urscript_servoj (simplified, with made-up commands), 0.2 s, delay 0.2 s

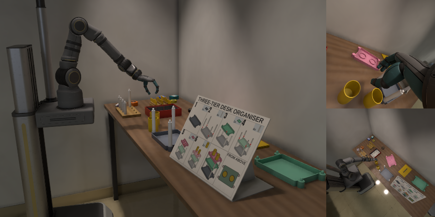R joints -38 11 -27 129 83 -23 -45, 505 20 200, 28 0 -96, 82 -52 24, 32, tips 13 17 104, 18 62 106, 3 62 105. Torso joints 571. Base. Camera 217 -1719 580, 19 95 -26, 98 -20 -2
servoj([-0.6686, 0.1840, -0.4776, 2.2586, 1.4493, -0.4059, -0.7796])
rq_move(152)
set_thumb([0.013, 0.017, 0.104])
set_index([0.018, 0.062, 0.106])
set_middle([0.003, 0.062, 0.105])
set_torso([0.571])
set_base([0.000, 0.000, 0.0000])

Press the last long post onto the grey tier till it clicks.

servoj([-0.7634, 0.2383, -0.3181, 2.3126, 0.9104, -0.5401, -0.2081])
set_thumb([0.012, 0.017, 0.104])
set_index([0.018, 0.062, 0.105])
set_base([0.000, 0.000, 0.0001])
